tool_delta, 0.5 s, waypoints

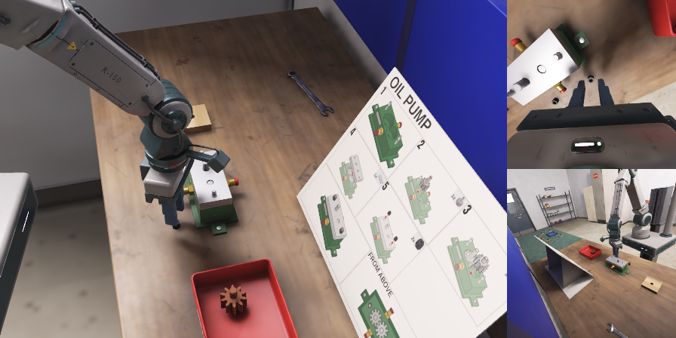R -130 789 718, 0 100 0, -23 0 -97, 24. Camera 830, 1 69 72, 100 -1 0

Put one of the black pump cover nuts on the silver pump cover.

R500498526500500499500
